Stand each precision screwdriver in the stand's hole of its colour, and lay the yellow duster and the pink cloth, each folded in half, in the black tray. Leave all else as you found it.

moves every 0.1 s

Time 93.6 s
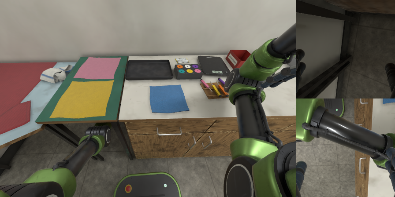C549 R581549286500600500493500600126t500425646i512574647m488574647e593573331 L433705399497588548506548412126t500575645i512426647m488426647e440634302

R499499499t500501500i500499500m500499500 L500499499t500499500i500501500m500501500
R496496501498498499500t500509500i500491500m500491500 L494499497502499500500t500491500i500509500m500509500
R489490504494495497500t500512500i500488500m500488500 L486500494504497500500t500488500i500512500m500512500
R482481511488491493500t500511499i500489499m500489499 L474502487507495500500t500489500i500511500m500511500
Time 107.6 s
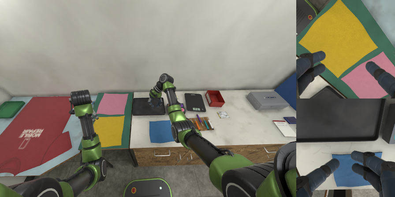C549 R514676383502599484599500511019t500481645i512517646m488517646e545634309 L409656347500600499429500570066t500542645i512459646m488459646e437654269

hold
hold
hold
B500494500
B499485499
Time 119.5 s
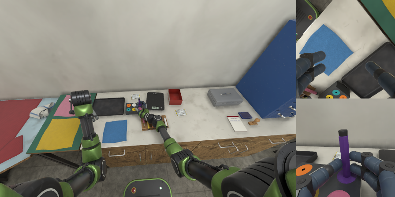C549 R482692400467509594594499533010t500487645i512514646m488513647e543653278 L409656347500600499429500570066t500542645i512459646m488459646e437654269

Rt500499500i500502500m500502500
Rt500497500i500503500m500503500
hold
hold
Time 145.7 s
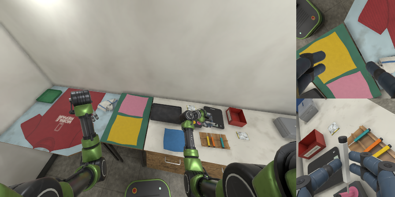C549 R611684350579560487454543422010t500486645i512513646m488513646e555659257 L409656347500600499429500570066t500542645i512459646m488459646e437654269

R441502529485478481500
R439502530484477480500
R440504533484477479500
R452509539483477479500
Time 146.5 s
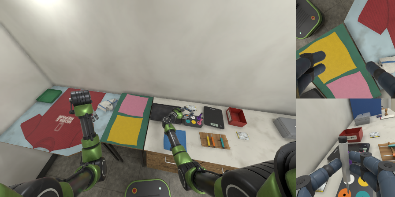C549 R586689374597519517514518403010t500486645i512513646m488513646e551657266 L409656347500600499429500570066t500542645i512459646m488459646e437654269

R541522515488484487500
R533516509491488491500
R523511505
R513505502497496498500
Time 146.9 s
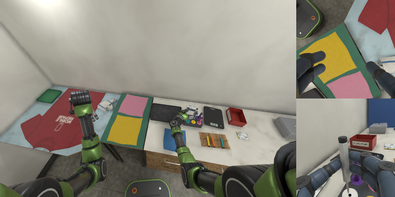C549 R598696381594507533533501405010t500486645i512513646m488513646e554657266 L409656347500600499429500570066t500542645i512459646m488459646e437654269

hold
hold
hold
hold
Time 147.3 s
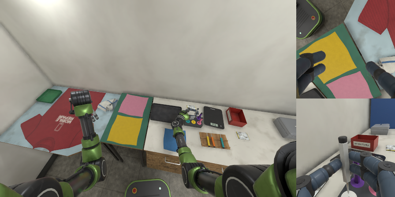C549 R600696381594507534534499406010t500486645i512513646m488513646e555657266 L409656347500600499429500570066t500542645i512459646m488459646e437654269

hold
hold
R501500499
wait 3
R500502499
R499504499
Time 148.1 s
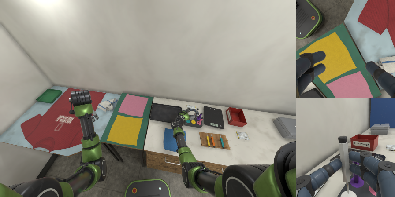C549 R600697381594507534534499406010t500486645i512513646m488513646e555657266 L409656347500600499429500570066t500542645i512459646m488459646e437654269

R499507499
R499508499
R500509499
R500509500
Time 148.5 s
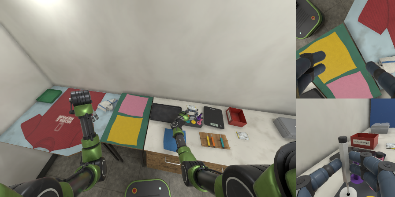C549 R600700381594507534534499406010t500486645i512513646m488513646e555657268 L409656347500600499429500570066t500542645i512459646m488459646e437654269

R500512500
R500514499
R500517499
R500518499
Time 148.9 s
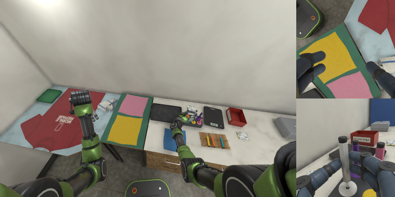C549 R600705381594507534534499406010t500486645i512513646m488513646e554656271 L409656347500600499429500570066t500542645i512459646m488459646e437654269

R500516499
R501513499
R500507499
hold
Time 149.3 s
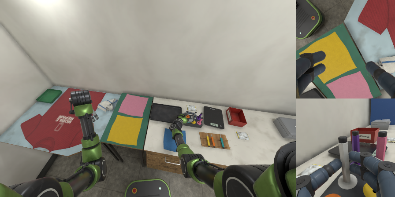C549 R600710381594507534534499406010t500486645i512513646m488513646e554655275 L409656347500600499429500570066t500542645i512459646m488459646e437654269

hold
hold
Rt500505498i500495498m500495498
Rt500502499i500498499m500498499
Rt500499500i500501500m500501500
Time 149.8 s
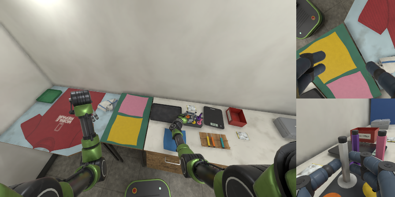C549 R600710381594507534534499406011t500485645i512513646m488513646e554655275 L409656347500600499429500570066t500542645i512459646m488459646e437654269

R501500499t500498500i500502500m500502500
Rt500498500i500503500m500503500
hold
R500499499i500502500m500503500
hold
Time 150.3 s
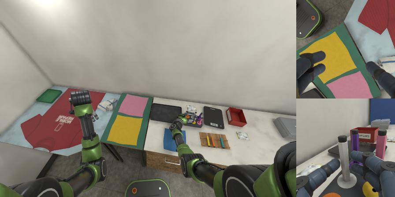C549 R600710381594507534534499406017t500483645i512516646m488516647e554655275 L409656347500600499429500570066t500542645i512459646m488459646e437654269

R498498498t500499500i500501500
R490495495501501501500
R481492492502502502500
R477487491505506505500
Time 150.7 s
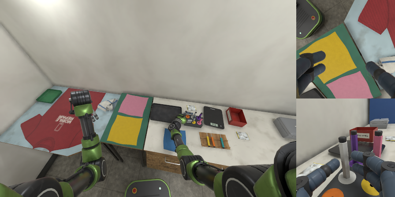C549 R596708379594508533533501406018t500482645i512517646m488517647e553655273 L409656347500600499429500570066t500542645i512459646m488459646e437654269

R478482492508511509500
R481477493511515513500
R484475492512517515500
R491476485514519517500
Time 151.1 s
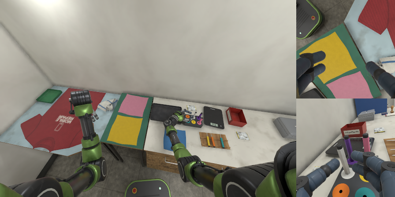C549 R591702377596517521518515403019t500482645i512517646m488517647e551656272 L409656347500600499429500570066t500542645i512459646m488459646e437654269

R500478477515521518500
R509483470516522519500
R516487467517523520500
R521492466517524521500
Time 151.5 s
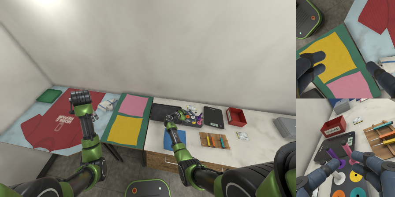C549 R593696367592539500485535408019t500482645i512517646m488517647e551657269 L409656347500600499429500570066t500542645i512459646m488459646e437654269

R524494465518525521500
R525496465518525521500
R526497466518525521500
R526498465518525521500
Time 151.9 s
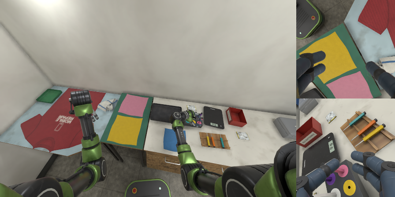C549 R601696355576563486450544426019t500482645i512517646m488517647e554658264 L409656347500600499429500570066t500542645i512459646m488459646e437654269

R527498464518525522500
R528500463518526522500
R528502463519526522500
R528506463519526522500
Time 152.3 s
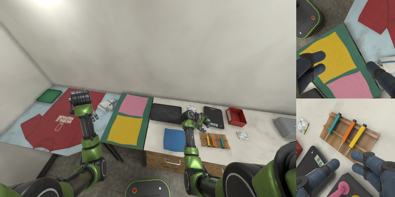C549 R609696344555581482423541451019t500482645i512517646m488517647e556659260 L409656347500600499429500570066t500542645i512459646m488459646e437654269

R527510463519526523500
R526516465519526523500
R523522468519526523500
R519528474518526522500
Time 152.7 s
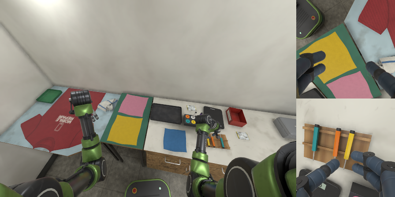C549 R618703332522597492403521490019t500482645i512517646m488517647e558659254 L409656347500600499429500570066t500542645i512459646m488459646e437654270

R515532480517525521500
R510530487514521517500
R505523492511515513500
R502513496507509507500
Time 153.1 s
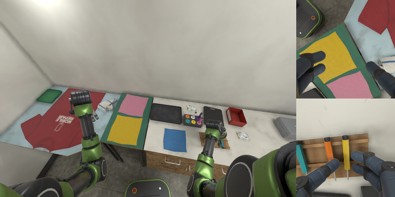C549 R620713328502600505401501514019t500482645i512517646m488517647e559659253 L409656347500600499429500570066t500542645i512459646m488459646e437654270

R500506498
R500501499501501501500
hold
hold
hold
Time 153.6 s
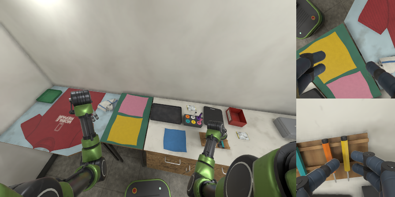C549 R621714328500600506401499517019t500482645i512517646m488517647e559659253 L409656347500600499429500570066t500542645i512459646m488459646e437654270

R500508502
R500517505499499499500
R500523506
R500523505
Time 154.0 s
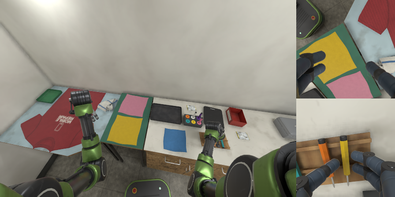C549 R620719330501600505401500516019t500482645i512517646m488517647e560659254 L409656347500600499429500570066t500542645i512459646m488459646e437654270

R501519503
R501513500
R500507499
hold
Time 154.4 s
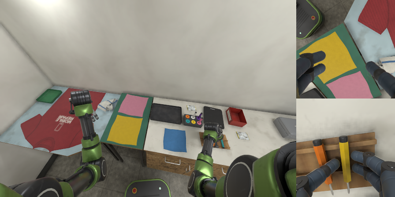C549 R621724330501600505401500516019t500482645i512517646m488517647e560659255 L409656347500600499429500570066t500542645i512459646m488459646e437654269

hold
Rt500503500i500496500m500496500
Rt500504500i500495500m500495500
Rm500495500
Ri500495500m500495500
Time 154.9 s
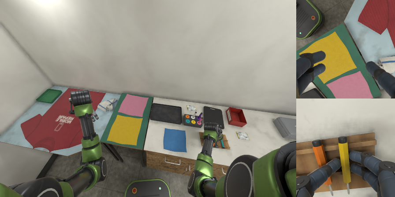C549 R621724330501600505401500516013t500484645i512514647m488514647e560659255 L409656347500600499429500570066t500542645i512459646m488459646e437654269

Ri500499499m500499499
Rt500505498i500497498m500497498
Rt500508497i500495498m500495498
Rt500508497i500494498m500494498
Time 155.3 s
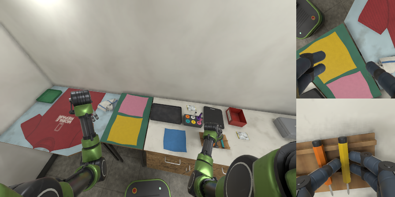C549 R621724330501600505401500516011t500485645i512513646m488513646e560659255 L409656347500600499429500570066t500542645i512459646m488459646e437654270

hold
Rt500508497i500494498
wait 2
R500491500499499499500
R499483500498497497500
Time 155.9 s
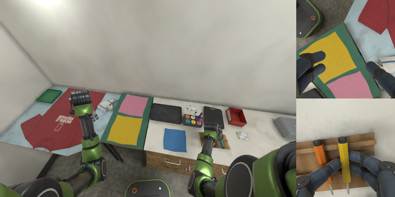C549 R621723330502600505401501515011t500485645i512513646m488513646e560659255 L409656347500600499429500570066t500542645i512459646m488459646e437654270

R498477501495493493500
R497476501492488490500
R496475502489485487500
R495473503487483485500
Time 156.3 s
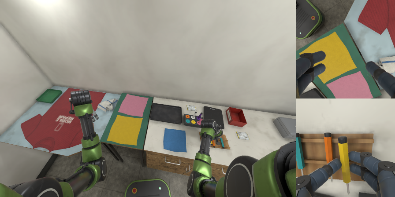C549 R620715331514599496401514501011t500485645i512513646m488513646e559659255 L409656347500600499429500570066t500542645i512459646m488459646e437654270

R493471505486481483500
R490469507484479481500
R486468510483477479500
R483468513482475478500
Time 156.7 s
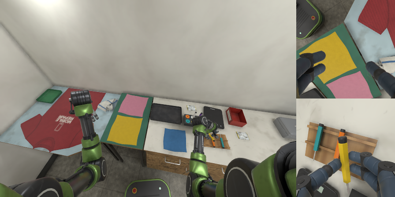C549 R617704334538591485410533472011t500485645i512513646m488513646e557659254 L409656347500600499429500570066t500542645i512459646m488459646e437654269

R479472516481474477500
R476476519481474477500
R474481522481475477500
R472486524482475477500
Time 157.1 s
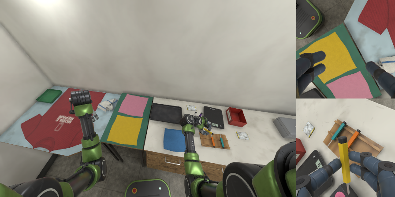C549 R611697339563576481430544443011t500485645i512513646m488513646e556659253 L409656347500600499429500570066t500542645i512459646m488459646e437654270

R471491525482475477500
R470496525481474478500
R470499524481474478500
R471501524481475478500
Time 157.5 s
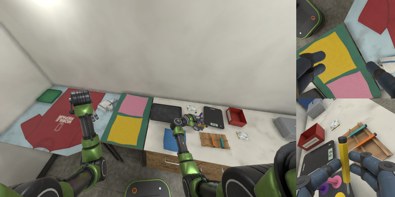C549 R601694348585552489463542417011t500485645i512513646m488513646e554659254 L409656347500600499429500570066t500542645i512459646m488459646e437654269

R474502525483476479500
R477503525483477480500
R482503525484478481500
R488504524485479482500
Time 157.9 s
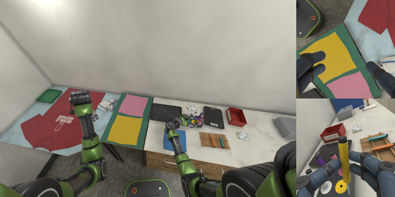C549 R593694359596527508501526404011t500485645i512513646m488513646e553659255 L409656347500600499429500570066t500542645i512459646m488459646e437654269

R495504523487481484500
R502505522488482485500
R510504519488483486500
R515504515489484487500
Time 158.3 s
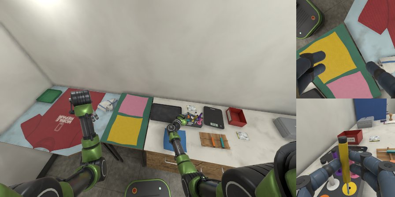C549 R593695366596513523522512403011t500485645i512513646m488513646e554659256 L409656347500600499429500570066t500542645i512459646m488459646e437654269

R516504509491488490500
R514503505494492493500
R509502502497495496500
hold
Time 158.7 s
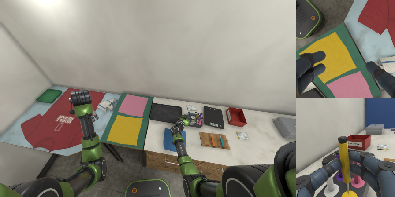C549 R598697369594506534534501406011t500485645i512513646m488513646e554659254 L409656347500600499429500570066t500542645i512459646m488459646e437654269

hold
hold
hold
R500502500499500501500
R500504500
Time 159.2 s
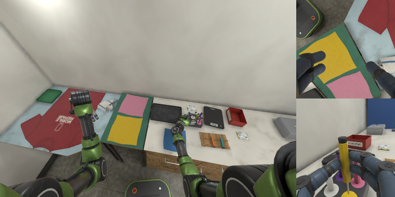C549 R598697369594506534534500406011t500485645i512513646m488513646e554659254 L409656347500600499429500570066t500542645i512459646m488459646e437654269

R500507500
R500508499
R500509499
R500509499
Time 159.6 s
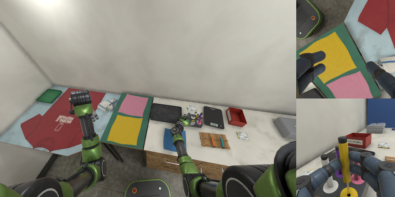C549 R598700369594507534534500406011t500485645i512513646m488513646e554659255 L409656347500600499429500570066t500542645i512459646m488459646e437654269

R500512499
R500514499
R501517499
R500518499
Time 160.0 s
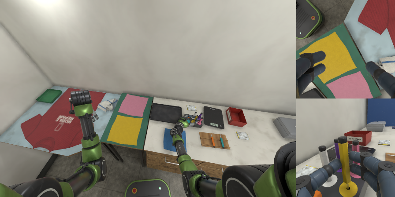C549 R598705369594507534534500406011t500485645i512513646m488513646e554659258 L409656347500600499429500570066t500542645i512459646m488459646e437654269

R500516499
R500513499
hold
hold
